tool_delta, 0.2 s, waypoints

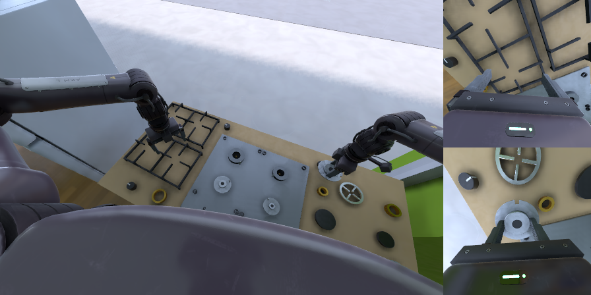R 467 596 260, 0 100 0, -60 0 -80, 56. L -217 544 351, 0 100 0, 84 0 54, 110. Base. Head 10 58. Camera 1530, 0 85 53, 100 0 0

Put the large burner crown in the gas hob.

R443523499500500510495 L500500500500499499500 B500500500 E504499
